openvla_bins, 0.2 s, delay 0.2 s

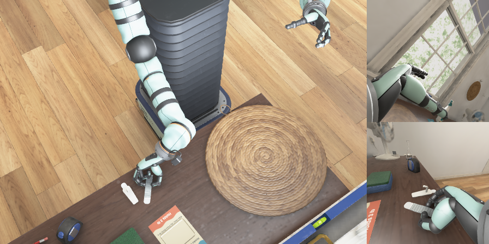R -108 196 1138, 0 94 35, -99 -4 10, 7, tips 14 24 91, 16 51 92, 5 37 53. L 319 -234 994, -77 53 -37, -64 -54 55, 81, tips 13 10 103, 18 -89 104, 3 -89 105. Camera 1092, -3 -48 -88

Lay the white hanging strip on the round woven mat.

128 127 126 128 128 128 0 128 124 130 127 131 130 128 128 128 128 128 128 128 128 128 255 128 128 128 128 128 128 128 128 128
